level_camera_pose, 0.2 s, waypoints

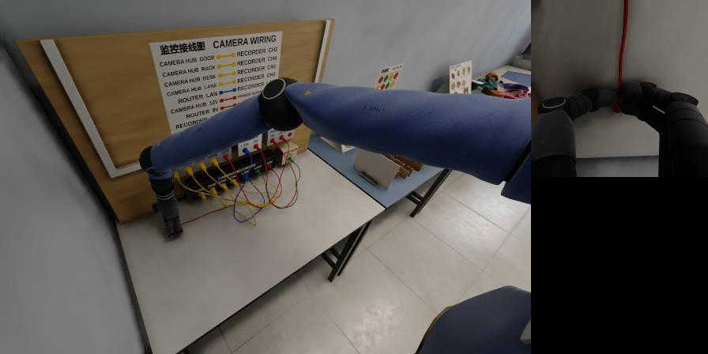R -328 820 560, -5 100 -8, 53 -4 -85, 3, tips 0 -15 158, 15 10 159, -15 12 160. Base. Camera 822, 4 68 74, 100 -6 0
R418705390495600492553496415003t500500500i500500500m500500500 B500500500

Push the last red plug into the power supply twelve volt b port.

R418705390495600492553496415000t500518488i500487493m500483491
